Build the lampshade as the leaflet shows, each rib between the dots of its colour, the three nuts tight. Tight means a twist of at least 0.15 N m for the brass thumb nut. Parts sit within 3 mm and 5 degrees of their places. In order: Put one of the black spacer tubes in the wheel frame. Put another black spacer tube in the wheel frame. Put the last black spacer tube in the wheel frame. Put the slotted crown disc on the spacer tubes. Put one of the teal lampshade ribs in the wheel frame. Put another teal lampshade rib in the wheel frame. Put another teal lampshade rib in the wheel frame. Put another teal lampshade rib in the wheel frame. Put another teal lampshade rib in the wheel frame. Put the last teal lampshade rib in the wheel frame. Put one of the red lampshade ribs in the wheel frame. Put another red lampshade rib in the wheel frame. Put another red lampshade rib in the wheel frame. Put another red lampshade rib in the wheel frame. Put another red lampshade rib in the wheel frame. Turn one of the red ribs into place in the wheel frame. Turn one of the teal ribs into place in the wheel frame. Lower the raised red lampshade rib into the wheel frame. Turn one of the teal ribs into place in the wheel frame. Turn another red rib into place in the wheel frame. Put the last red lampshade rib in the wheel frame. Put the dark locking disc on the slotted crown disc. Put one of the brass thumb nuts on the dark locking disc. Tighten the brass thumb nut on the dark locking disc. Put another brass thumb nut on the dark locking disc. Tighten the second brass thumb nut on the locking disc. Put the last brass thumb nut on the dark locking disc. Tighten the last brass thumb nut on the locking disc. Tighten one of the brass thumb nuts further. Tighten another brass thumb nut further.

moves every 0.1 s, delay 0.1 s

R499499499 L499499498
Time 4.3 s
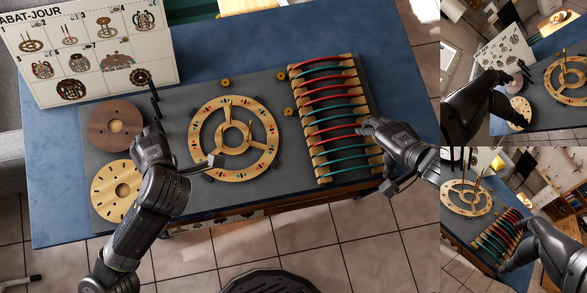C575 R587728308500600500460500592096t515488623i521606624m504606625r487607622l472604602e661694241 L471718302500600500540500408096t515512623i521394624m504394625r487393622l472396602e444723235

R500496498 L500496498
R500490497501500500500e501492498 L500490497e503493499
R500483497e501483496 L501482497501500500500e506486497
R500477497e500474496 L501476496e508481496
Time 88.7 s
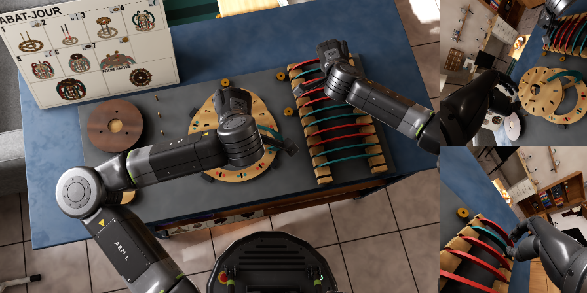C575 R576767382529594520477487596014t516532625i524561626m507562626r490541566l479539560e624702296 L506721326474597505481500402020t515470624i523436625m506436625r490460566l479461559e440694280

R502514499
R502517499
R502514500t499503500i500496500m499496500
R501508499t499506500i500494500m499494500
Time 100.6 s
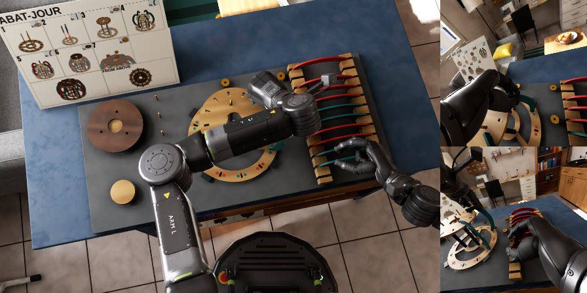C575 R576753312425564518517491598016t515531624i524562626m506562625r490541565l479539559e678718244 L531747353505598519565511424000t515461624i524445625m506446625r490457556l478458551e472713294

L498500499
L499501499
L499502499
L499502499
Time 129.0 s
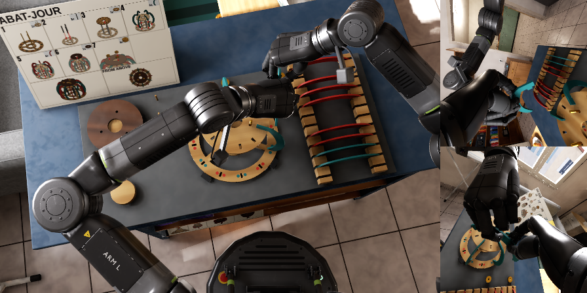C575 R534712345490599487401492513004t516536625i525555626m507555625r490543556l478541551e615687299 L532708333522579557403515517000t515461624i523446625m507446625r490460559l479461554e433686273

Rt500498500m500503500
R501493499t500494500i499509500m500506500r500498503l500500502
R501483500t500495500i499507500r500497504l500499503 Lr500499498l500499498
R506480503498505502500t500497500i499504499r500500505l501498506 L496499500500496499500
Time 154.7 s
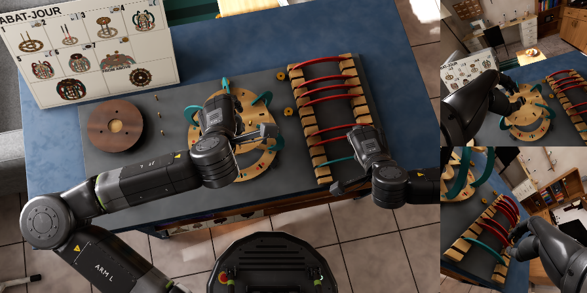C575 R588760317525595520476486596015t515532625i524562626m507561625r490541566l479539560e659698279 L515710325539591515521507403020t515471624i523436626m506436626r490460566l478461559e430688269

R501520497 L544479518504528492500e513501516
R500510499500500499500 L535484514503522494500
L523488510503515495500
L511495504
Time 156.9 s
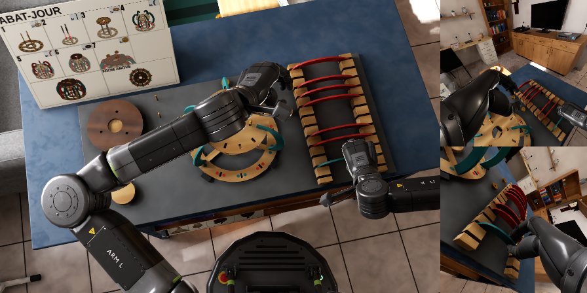C575 R590774316529594520476486596003t515537625i524555626m507556626r490541566l479539560e656704280 L534702332551586501482512402020t515471624i523436626m506436626r490460566l478461559e436689276

Rt500503499i500497499m499499499
Rt501509496i499495497m499497497r500500498l500501499
Rt502517493i498493496m499495496r500500497l501500497
Rt503521492i498493497m500494497r500500497l501500497
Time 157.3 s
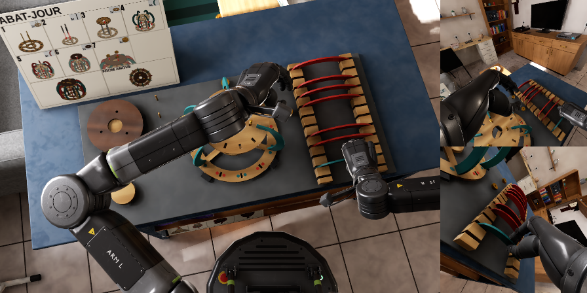C575 R590774316529594520476487596001t515537625i524553626m506553624r490541565l479539559e656704280 L534702332551586501482512402020t515471624i523436626m506436626r490460566l478461559e436689276

R500497499i498492496r500500497l501501497
R500485499i497490496m499493497r500500497l501500497
R499471499m499492497r500500497l500500498
R499458499500500501500r500500497l500500498e505477499
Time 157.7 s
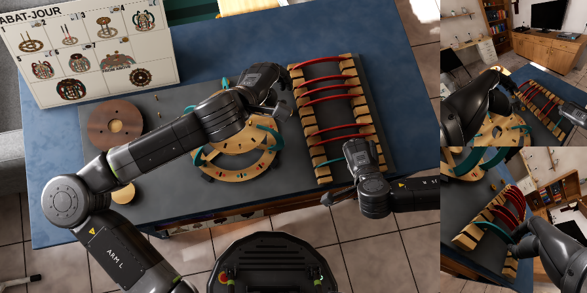C575 R589768316529594520476486596000t515539624i524553626m506554625r490541561l479539555e657702280 L534702332551586501482512402020t515471624i523436626m506436626r490460566l478461559e436689276

R497451500500501503500e505472499
R488450504500505511500i498490496r500501497l500501498e504476499
R478455507499508520500
R471463510499511527500
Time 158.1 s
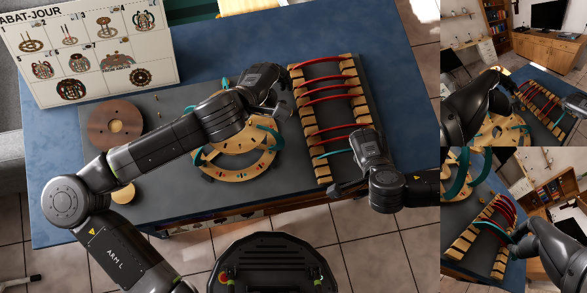C575 R584749318515597519485484597000t515538624i524553626m506554625r490541558l479540553e659692280 L534702332551586501482512402020t515471624i523436626m506436626r490460566l478461559e436689276

R467471511499512531500m499492496r499501498l500501499
R465476511499513532500
R464477511500513533500e493511505
R464478510500513533500e490513506
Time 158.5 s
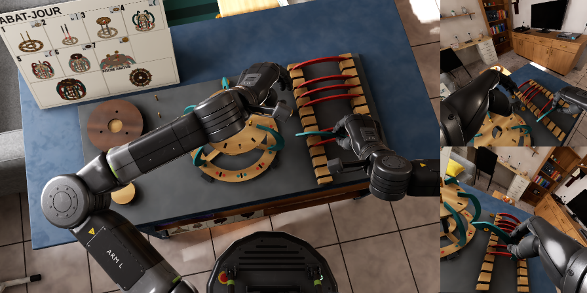C575 R568738323474595518511484598000t515538624i524553626m506553625r490542556l478541552e657696281 L534702332551586501482512402020t515471624i523436626m506436626r490460566l478461559e436689276

R465479509500513532500e489517507 L502501498
R471483508500511527500e490518506 L510516496
R479488506500508520500e490514505 L517529495
R490493503500504510500 L514522495
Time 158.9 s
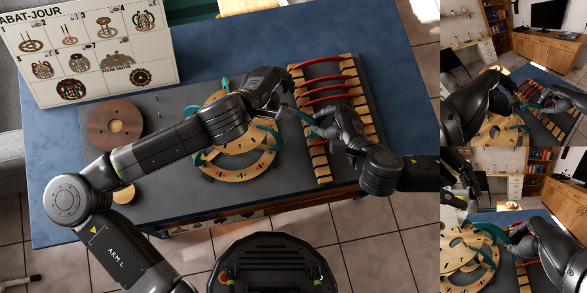C575 R554731327444579524531492595000t515538624i524553626m506553625r490542556l478541551e652702284 L537709331551586501482512402020t515471624i523436626m506436626r490460566l478461559e437691277

R497497500 L506508497
R500498498501500501500
hold
hold
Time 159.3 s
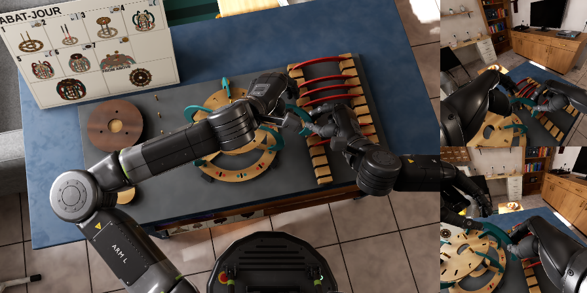C575 R553730327441577526532493595000t515538624i524553626m506553625r490542556l478541551e652703284 L539711331551586501482512402020t515471624i523436626m506436626r490460566l478461559e438693278

hold
hold
hold
hold
R501500499 L500498499
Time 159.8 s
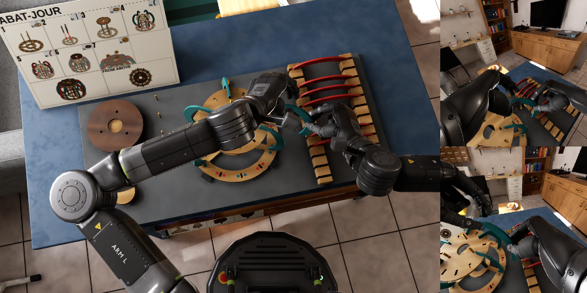C575 R553730327441577525532493595000t515538624i524553626m506553625r490542556l478541551e652703284 L539711331551586501482512402020t515471624i523436626m506436626r490460566l478461559e438693278

hold
hold
hold
L505504498499499502500
L509510497498499504500
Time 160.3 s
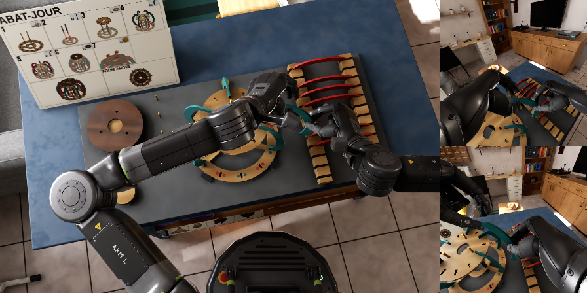C575 R554730327441577525532493595000t515538624i524553626m506553625r490542556l478541551e652703284 L539711331551586501482512402020t515471624i523436626m506436626r490460566l478461559e438693278

L511514497499499503500
L510515497
L509516496
L508514496t500497500i500504500m500503500
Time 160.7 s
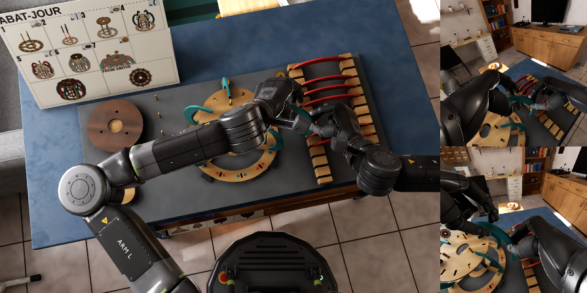C575 R554730327441577525532493595000t515538624i524553626m506553625r490542556l478541551e652703284 L543717330548588501483510402020t515471624i523436626m506436626r490460566l478461559e442695281

L505508497t500494500i500506500m500506500
L502503498i500507500
R500498499500500500500 Lt500495500i500507500m500506500
Lt500495500i500507500m500506500
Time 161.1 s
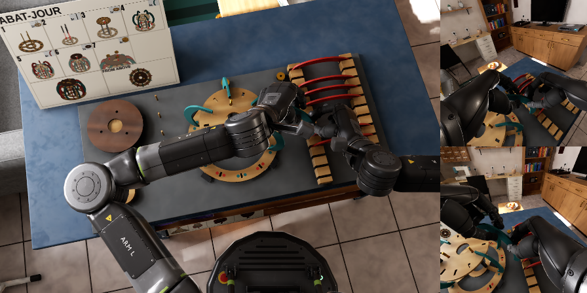C575 R554730327441577525532493595000t514538624i524553626m506553625r490542556l478541551e652703284 L544720330548588501483510402008t515465625i524443626m506441626r490460565l478461559e442696282

Lt500495500i500506500m500506500
Lt500499499i500503499m500501499
Lt501492497i499506497m500503497
Lt502485494i498506497m499506496r500500497l501499498
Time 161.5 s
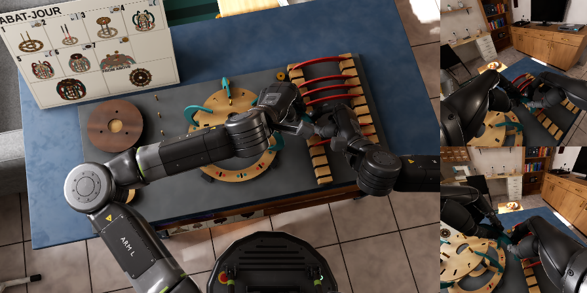C575 R554730327441577525532493595000t514538624i524553626m506553625r490542556l478541551e652703284 L544720330548588501483510402002t514464625i524448626m506446626r490460565l478461559e442696282

Lt503481493i498506497m499507497
Lt503481493i498505497m499505498r500500497l501499497
Rt503514495i498493497m500494497r500501500 Li499506497r500500497
Rt501505499i499498499m500498499 Lt503482494i499506497l500500498
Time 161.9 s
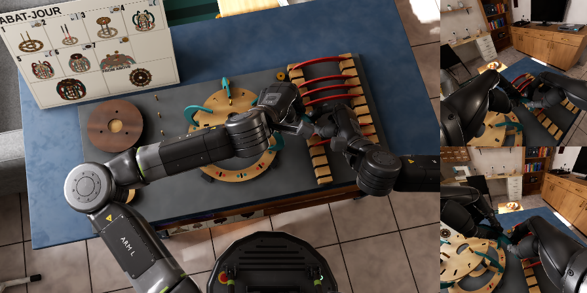C575 R554730327441577525532493595000t514538624i524553626m506553625r490542556l478541551e652703284 L545720330548588501483510402000t514463624i523450626m506447625r490460562l479460556e442696282

Rt500499500i500501500m500501500r500499500 Lr500500497l500500498
Rt500499500i500501500r500499500
Rt500499500i500502500m500502500 Lt504482493i498504497m500506497r500499497l500499498
Rt500498500i500502500m500503500
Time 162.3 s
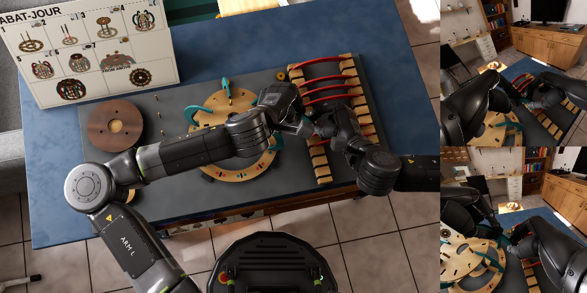C575 R554730327441577525532493595004t514536625i524555626m506555625r490542557l478541552e652703284 L544721330548588501483510402000t513463624i524451625m506447625r490460559l479460554e442697282

R501498499t500495499i500507500m500506500r500500501l500499501 Lt504482493i498506497l500499498
R506492497t501495499i500507499m500506500r500500503l500499504 Lt503484494i498509496r499499499l500499498
R513486498500499500500t501497500r500499503l500499503 L500499498500501500500
R520485507500494500500i500502500r500499507l501498503 L496501491500507500500e492497493
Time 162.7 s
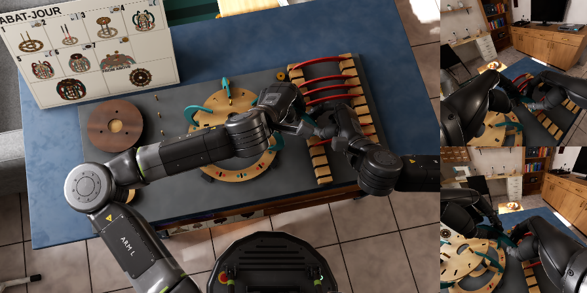C575 R555728327441577525532493595014t514531624i524561625m506561625r490541559l478540554e655701282 L544721330548588500483510402000t515462624i523447626m506446625r490459557l478458551e442697281

R524489518500487502500r500499505l501498503 L492503482500515499500r500499499
R522499531501480503500r500500504l501499503 L486506472499524498500
R518508539502477503500r500500502 L483509465499530497500
R514510539502479503500r500500502l500500501 L482508468500530497500
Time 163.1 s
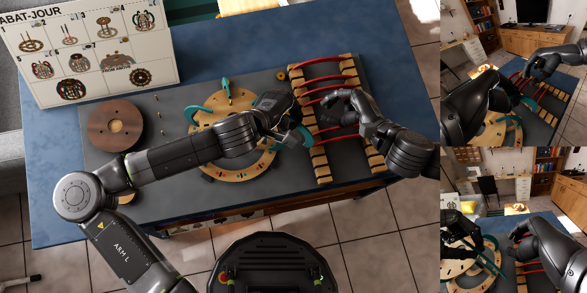C575 R564726336436575513511493599016t515531625i524562626m506562625r490540565l479538558e665699273 L540723321548587488459510409000t515462624i523447626m506446625r490458556l478458551e433697273

R511509535501481504500l500500501e499491502 L484507473500527498500
R510508531501483503500 L485507475501526499500
R510507528502486503500l501501501 L481509475503528500500
R508506524502488502500 L475513476506532502500
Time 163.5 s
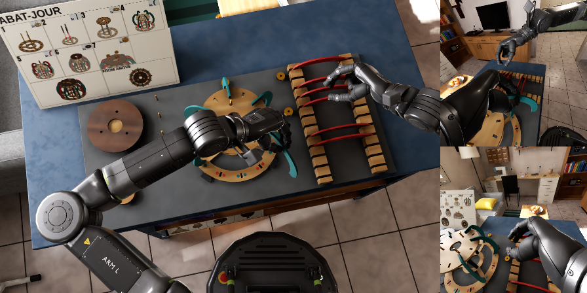C575 R568730349431573495485492599016t515531625i524562626m506562625r490540566l478538559e663697275 L533727309541586471427512432000t515462624i523447626m506446625r490458556l478458551e429701266

R504503513502493502500 L469516485512532505500
R501500504501497501500 L466520496517529507500
L470528503518522508500
L478534506517514507500
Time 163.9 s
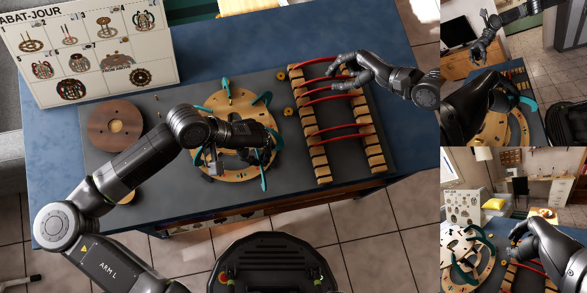C575 R570731354430571490476490597016t515531625i524562626m506562625r490540566l479539559e661700277 L520735305522594474405515471000t515462624i523447626m506446625r490458556l478458551e427704263

L487530506511507504500
L495519503e499502498
L500508500
hold
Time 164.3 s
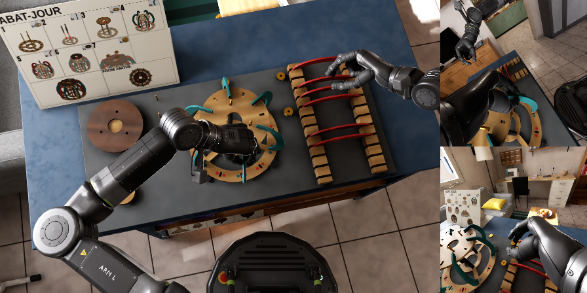C575 R570731354430571490476490597016t515531625i524562626m506562625r490540566l479539559e661700277 L515746307516597485403513482000t515462624i523447626m506446625r490458556l478458551e426706261

hold
L500499499
hold
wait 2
L501499498503497501500
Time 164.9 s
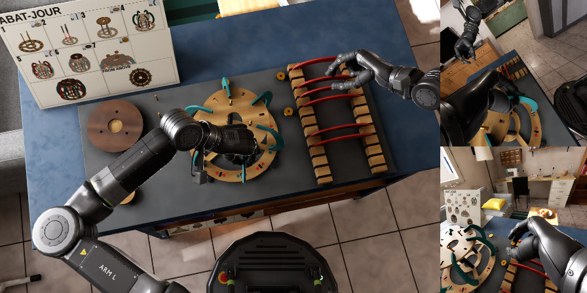C575 R570731354430571490476490597016t515531625i524562626m506562625r490540566l479539559e661700277 L515746307516598485403513481000t515462624i523447626m506446625r490458556l478458551e426706261

L501500498505494502500
L501501498506493502500
L501502498504494502500
L501502498502497501500
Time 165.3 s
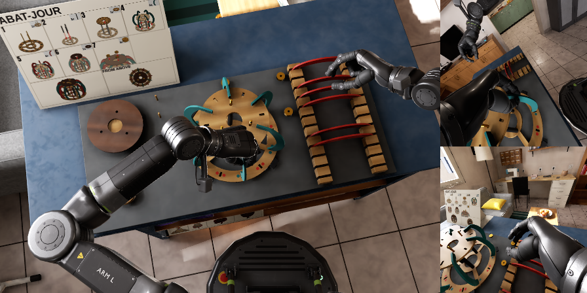C575 R570731354430571490476490597016t515531625i524562626m506562625r490540566l479539559e661700277 L515747307514599493404512474000t515462624i523447626m506446625r490458556l478458551e424705259

hold
hold
hold
hold
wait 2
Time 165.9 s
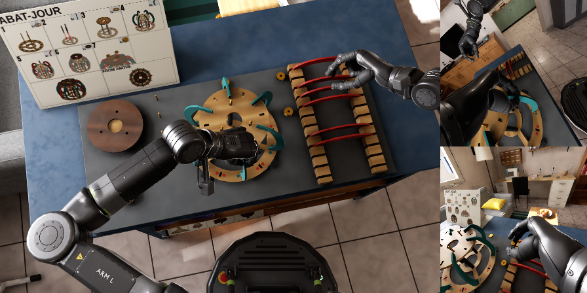C575 R570731354430571490476490597016t515531625i524562626m506562625r490540566l479539559e661700277 L515747307514599493404512473000t515462624i523447626m506446625r490458556l478458551e424705259

L500500499
L500501500
L500502500
L500502499
L500502499
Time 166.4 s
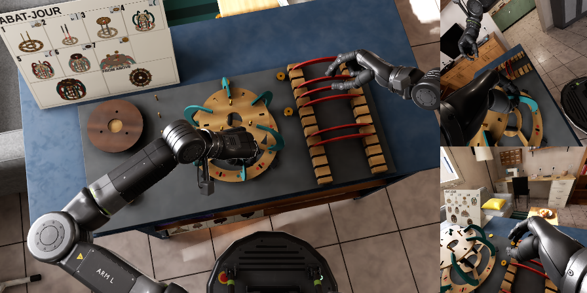C575 R570731354430571490476490597016t515531625i524562626m506562625r490540566l479539559e661700277 L515748307514599493404512473000t515462624i523447626m506446625r490458556l478458551e424705258

L500501499
L501501499
hold
hold
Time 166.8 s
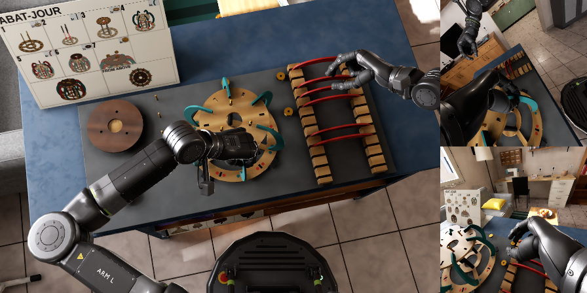C575 R570731354430571490476490597016t515531625i524562626m506562625r490540566l479539559e661700277 L515749307514599493404512473000t515462624i523447626m506446625r490458556l478458551e424706259

L500499499
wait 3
L500501499
L500503499
L500503499
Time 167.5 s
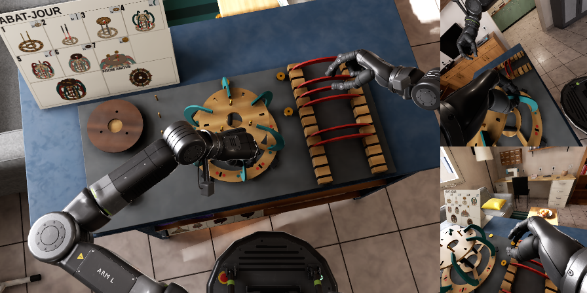C575 R570731354430571490476490597016t515531625i524562626m506562625r490540566l479539559e661700277 L515750307514599493404512473000t515462624i523447626m506446625r490458556l478458551e424706258

L500502499t501488496i499507497m500505498r500499500
L500501499t500496499i500502499m500502499
Lt500501500i500499500m500499500r500501500
Lt500501500i499499500m500499500r500501500
Lt500502500i499498500m500498500
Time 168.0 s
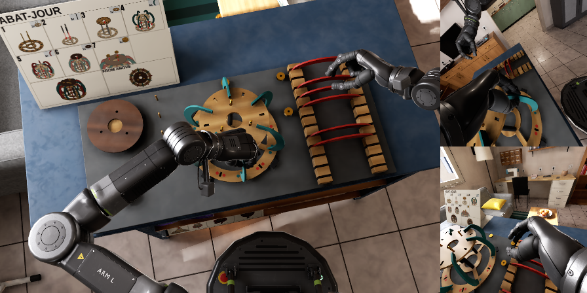C575 R570731354430571490476490597016t515531625i524562626m506562625r490540566l479539559e661700277 L515751307514599493404512473003t514463624i524446626m506445625r490458556l478458551e424706258

Lt500502500i500498500m500498500
Lt500505500i500493500m500494500r500500501l500501501
Lt501506500i500492500m500493500r500502503
Lt501503500r500501506l501502505
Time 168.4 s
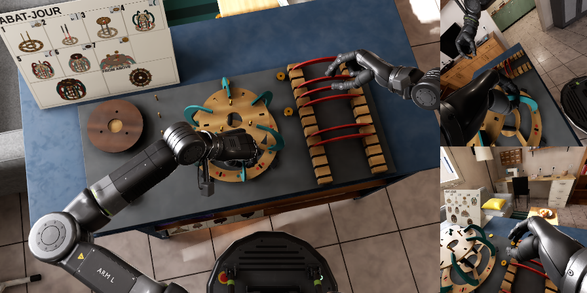C575 R570731354430571490476490597016t515531625i524562626m506562625r490540566l479539559e661700277 L515751307514599493404512473011t514467624i523441626m506441625r490458557l478459551e424706258

Lt501501500l501501504
R502502495501501496500t500501500i500499500e502492499 L500494501r500500503l501502503
R505507490503501489500e505484497 L500484503r500500502l500501504
R509513482505502480500 L499471506r500500502l500500504
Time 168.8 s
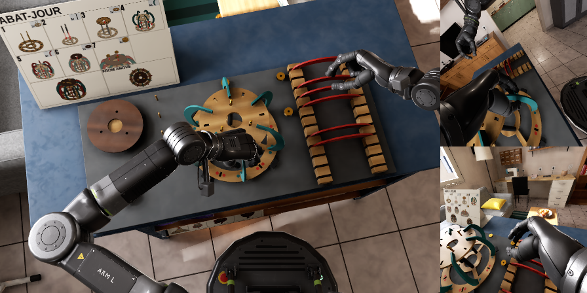C575 R570732353433574492477490597015t515531625i524562626m506562625r490540566l479539559e662697276 L515749308514599493404512473018t515469624i523437626m506437625r490460562l479461556e424705259

R512521475507503472500 L498459507r500500502
R514525471509504467500 L500452507500498499500r500500502
R515527471510504464500 L503449505499495498500r500500502
R515528471511504463500 L508453507497488496500t500501500i500499500m500499500
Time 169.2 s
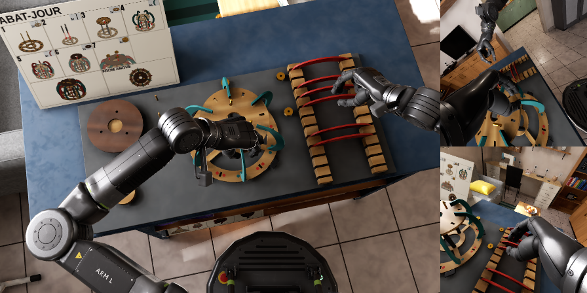C575 R577743344468595503477489597015t515532625i524561626m506562625r490540566l479539559e663691275 L515732311515599493405513471018t515469624i523437626m506437625r490460565l478461560e425700262

R514529471510504464500e483498516 L514461513494479494500
R513532473509504467500 L519469518493472492500e504486509
R511537478508503472500 L520474519493469491500t500501500
R508537483505502480500 L521476519493468491500
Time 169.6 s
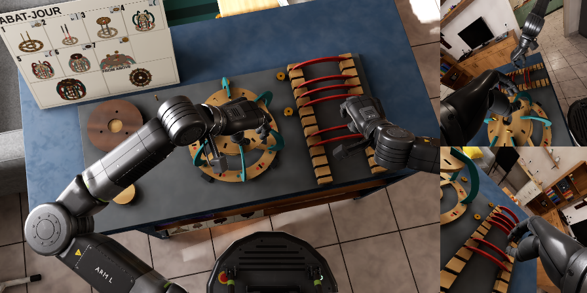C575 R583754334511598516477487596015t515532625i524561626m506562625r490540566l479539559e658691280 L520719316524597492417516447019t515470624i523436626m506436625r490460566l479461560e427696265

R504531491502501490500 L522478518492468491500
R502520497 L522478518492468491500
L522478517492468491500
L519480515494472492500
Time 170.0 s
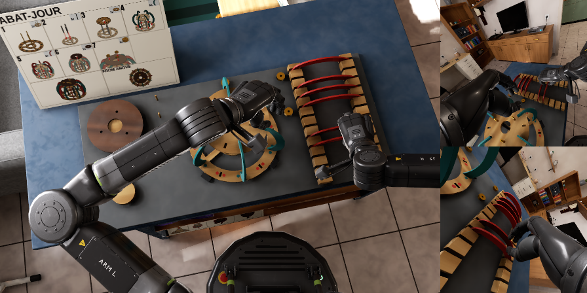C575 R586767331529594520476487596015t515532625i524561626m506562625r490540566l479539559e653698284 L530708325541591497457516411020t515471624i523436626m506436625r490460566l479461560e433690273

R500499499 L515484511495478494500
L509489507497485496500
L504494503499493498500
hold
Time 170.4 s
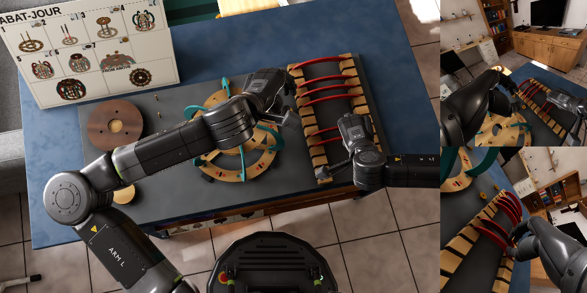C575 R586767331529594520476487596015t515532625i524561626m506562625r490540566l479539559e653698284 L536702330548588504485513402020t515471624i523436626m506436625r490460566l479461560e438687278

hold
hold
hold
R501506499e498501501
R502513499e496505501
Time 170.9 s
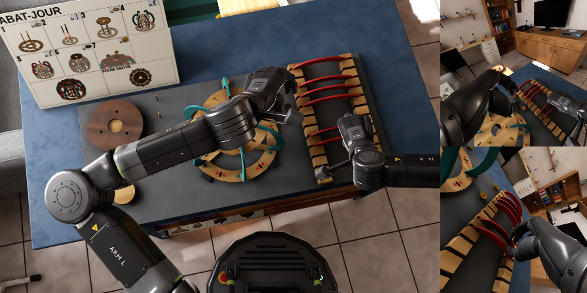C575 R586767331529594520476487596015t515532625i524561626m506562625r490540566l479539559e652698284 L536702330548587504485513402020t515471624i523436626m506436625r490460566l479461560e438687278

R501516499
R500515499t500504500i500497500m500498501
R500509499t500506500i500495500m500496501
Rt500506500i500494500m500496500
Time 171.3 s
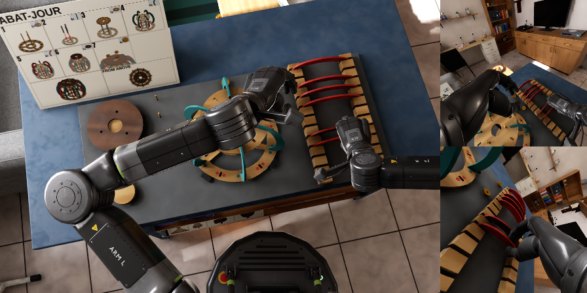C575 R586773331529594520476486596011t515534625i524560626m506560625r490540566l479539559e651701284 L536702330548587504485513402020t515471624i523436626m506436625r490460566l479461560e438687278

Rt500506500i500494500m501495500
Rt500506500i500494500m501495500
Rt500501499i500499499
Rt500502499i500498499m500499500
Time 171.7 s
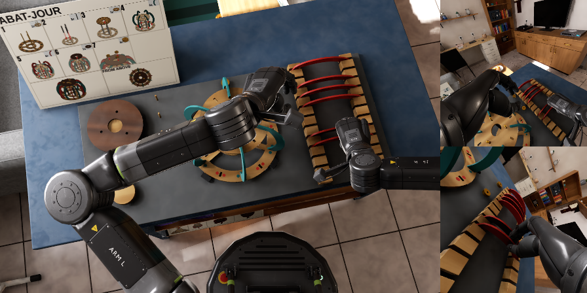C575 R586773331529594521476486596002t515538626i524555627m507556626r490540566l479539559e651701284 L536702330548587504485513402020t515471624i523436626m506436625r490460566l479461560e438687278

Rt501511496i499494498m499498498r500500499
Rt502516495i498492498m499496497r500500497l500500497
R501497499t502516495i498491497m500495497
R501486499r500500497
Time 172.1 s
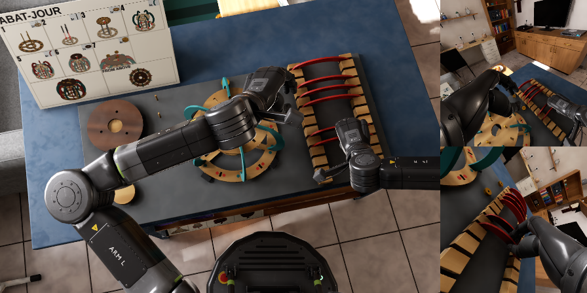C575 R587774331529594520476487596001t515540625i524555626m506555625r490540564l479539558e652702284 L536702330548587504485513402020t515471624i523436626m506436625r490460566l479461560e438687278

R500471500t502514495r500500497l501501498
R498457499500500501500t502515495m499494497l501501498e505476499
R496450498500501503500t502514495r500500497l501501498e506472498
R489449497500505512500t502515495l500500498e507477496
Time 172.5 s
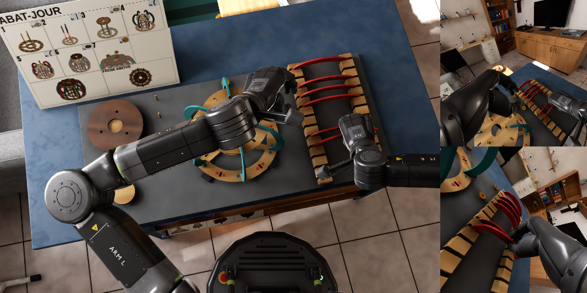C575 R586761331528594520476486596000t515540625i525554626m507556625r490540561l479540555e654693283 L536702330548587504485513402020t515471624i523436626m506436625r490460566l479461560e438687278

R481454496499508521500t503514495r500501497l500500498
R474464496499510529500l500500498
R471472495499511532500r500501498l500501498
R471478494499511533500t503515495i497491497r500501498e503512496
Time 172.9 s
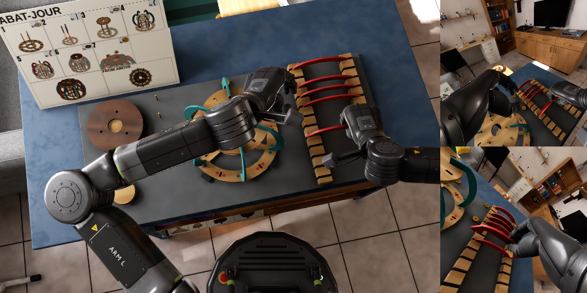C575 R576744329498598518493482598000t515540625i525554626m506556625r490541558l479540552e657692281 L536702330548587504485513402020t515471624i523436626m506436625r490460566l479461560e438687278

R470479494499512534500t503514495i497492497e503513497
R469479494499512534500r499501499l500501499e499517499
R470481494499511532500t503515495i498491497r499501499e498521500 L502502498
R476485494499509526500t503514495i498492497e496518501 L509516497
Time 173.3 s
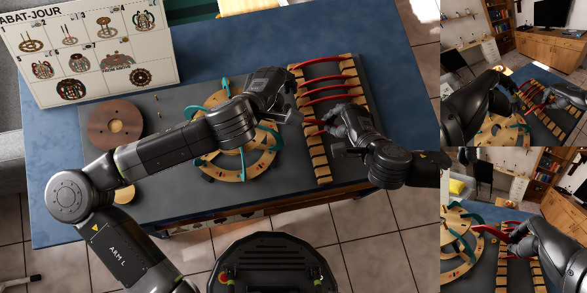C575 R562735327456587520518487597000t514539625i524554626m506555625r490542556l478542551e657699281 L536702330548587504485513402020t515471624i523436626m506436625r490460566l479461560e438687278

R483489495499507520500r500501499 L516530495
R491493497500504511500 L513524496
hold
L500499498
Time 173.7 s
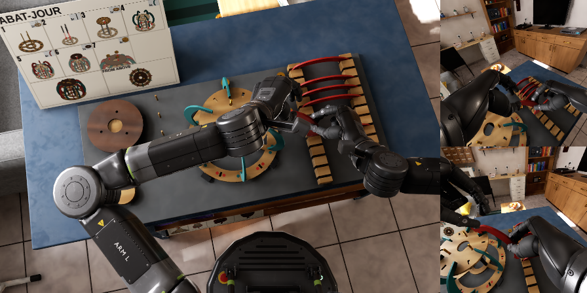C575 R555731326438575524529493595000t514539625i524554626m506555625r490543556l478542551e656703281 L541711329548587504485513402020t515471624i523436626m506436625r490460566l479461560e440691280

hold
hold
hold
hold
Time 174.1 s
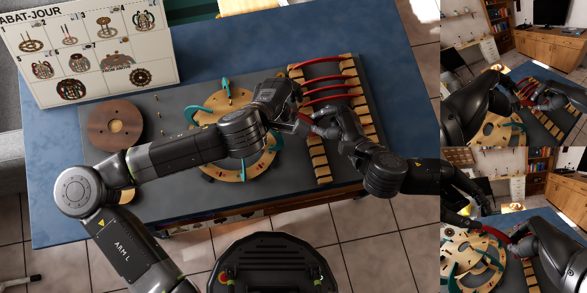C575 R555731326438575524529493596000t514539625i524554626m506555625r490543556l478542550e656703281 L541711329548587504485513402020t515471624i523436626m506436625r490460566l479461560e440691280

L500507497501498496500
R500499499 L501514494503496492500
L504516493
L508515495e502509501
